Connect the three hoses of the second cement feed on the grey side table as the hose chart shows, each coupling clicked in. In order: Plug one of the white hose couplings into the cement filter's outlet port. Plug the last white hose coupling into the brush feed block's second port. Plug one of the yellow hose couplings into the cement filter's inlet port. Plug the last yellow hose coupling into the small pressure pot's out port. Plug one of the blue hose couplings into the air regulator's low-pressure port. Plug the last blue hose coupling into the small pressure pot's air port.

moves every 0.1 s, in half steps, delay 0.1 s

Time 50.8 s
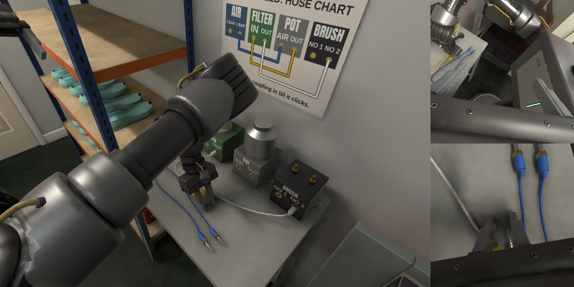C540 R496654356528590467424500435026e503548347 L399541364565550442447476419110e312553422

R493498508
R493500508
R494500506
R492500503
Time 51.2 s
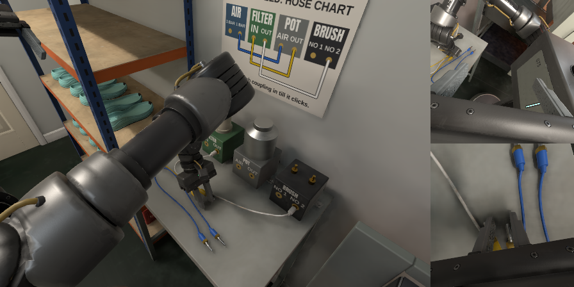C540 R495654358528590467424500435026e502548348 L399541364565550442447476419110e312553422

R492500501
R490500499
R490500499
R490500499
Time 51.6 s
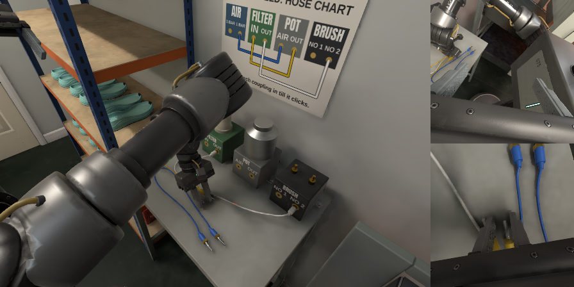C540 R493654358528590467424500435026e501548349 L399541364565550442447476419110e312553422

R492500501
R492500505
R491500509
R491500509
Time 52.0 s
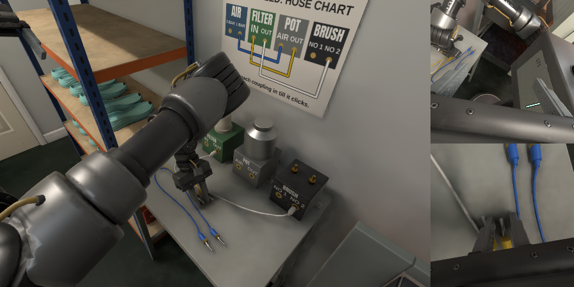C540 R492654359528590467424500435026e500548350 L399541364565550442447476419110e312553422

R491500509
R491500509
R491502511
R491502509
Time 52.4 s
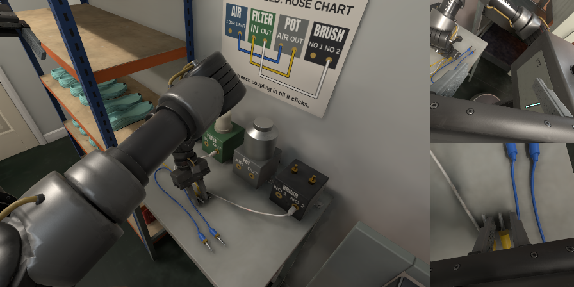C540 R490654360528590467424500435026e498549351 L399541364565550442447476419110e312553422

R491500509
R493500509
R493500511
R491502509
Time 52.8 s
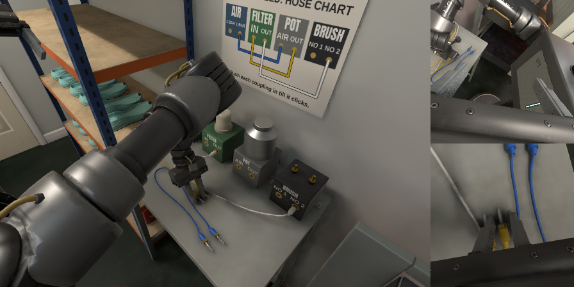C540 R488654362528590467424500435026e497549352 L399541364565550442447476419110e312553422

R491502509
R491500509
R493500509
R493500509
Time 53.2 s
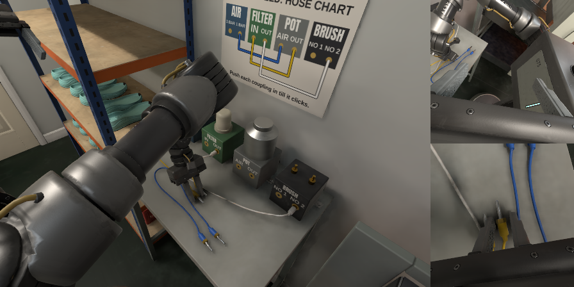C540 R487654364528590467424500435026e495550353 L399541364565550442447476419110e312553422

R491500509
R491500511
R491502511
R491502509
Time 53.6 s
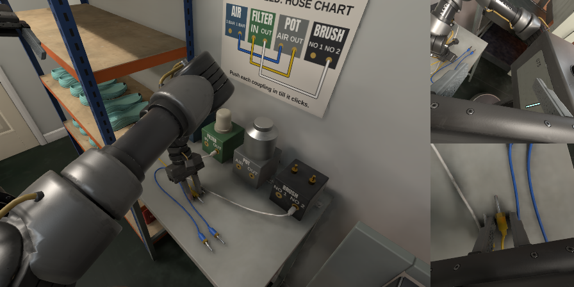C540 R485654366528590467424500435026e493550354 L399541364565550442447476419110e312553422

R493502508
hold
hold
hold
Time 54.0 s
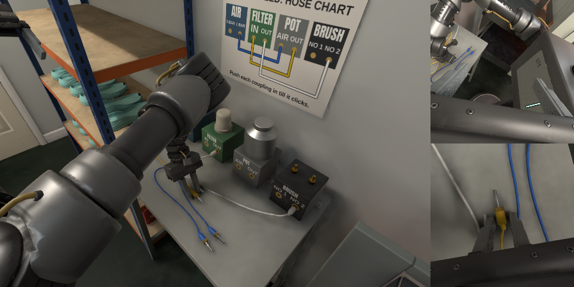C540 R484654368528590467424500435026e492550355 L399541364565550442447476419110e312553422

R500498500502500500474
hold
R500500500500500500500
hold
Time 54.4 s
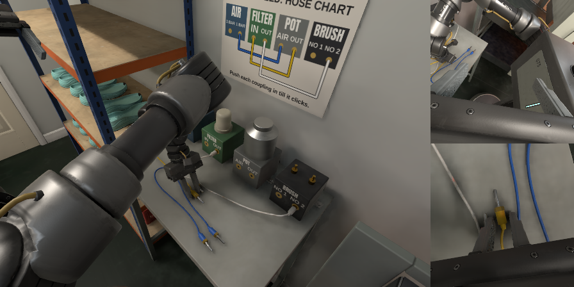C540 R484654368528590467424500435018e492550355 L399541364565550442447476419110e312553422

hold
hold
hold
hold
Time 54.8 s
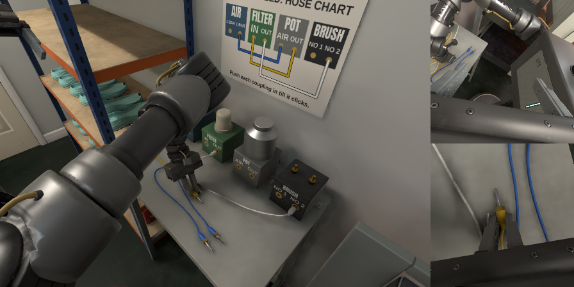C540 R484654368528590467424500435013e492550355 L399541364565550442447476419110e312553422

R500480500500496500500
R500458506500490500500
R499448518500470500500e482448499
R498454528500452500500e470448504
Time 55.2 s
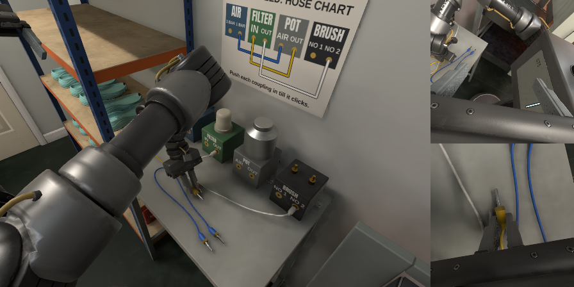C540 R484649369530590468427500431013e492547355 L399541364565550442447476419110e312553422

R497460538500438500500
R497460542500436500500
R497460544500434500500
R497462542502434500500
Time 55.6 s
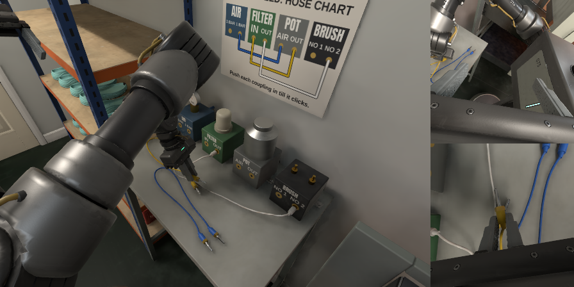C540 R483641376540590482460500408013e486538355 L399541364565550442447476419110e312553422

R494470546502434502500
R492478548500434502500e489468493
R490490553500434500500e500490496
R489500557500434500500e512506497
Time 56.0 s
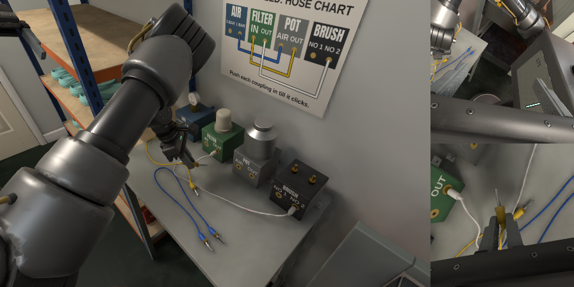C540 R482636385543591501503500400013e484531354 L399541364565550442447476419110e312553422

R489506559500434500500e528524496
R489508559500436502500e531526494
R487508557502436502500e539532491
R488510553502440500500e541534489
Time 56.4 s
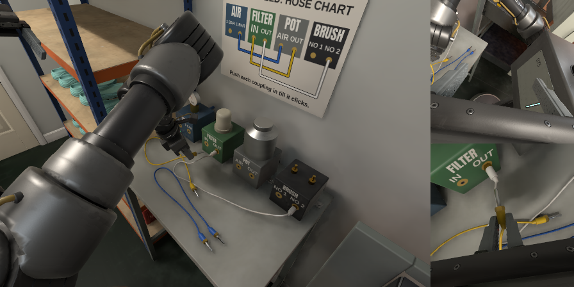C540 R480637396538591518545499411013e487534353 L399542364565550442447476419110e312553422

R498516550502452500500
R511526543500468500500
R519530534
R518528523500494500500e512530501
